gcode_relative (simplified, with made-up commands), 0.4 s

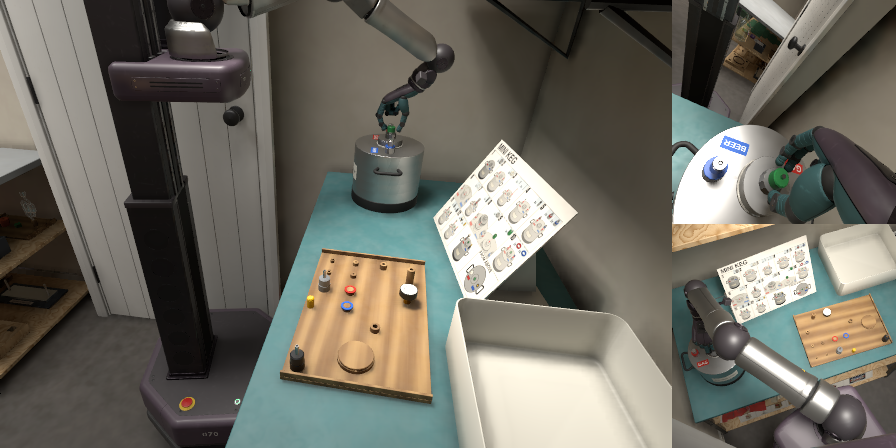R 567 203 1027, 1 0 -100, -90 44 0, 30, tips 15 24 124, 24 70 125, 6 70 125, -10 40 66, -21 40 59. Base. Camera 285 -992 1394, 9 85 -51, 100 -8 4

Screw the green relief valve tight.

G91 G1 X0.4 Y0.1 Z0.0 A-0.1 B-0.1 C31.2 S22.3
M100 (thumb) 0.1 4.1 0.0
M100 (index) 0.0 -4.1 0.0
M100 (middle) 0.0 -4.7 0.0
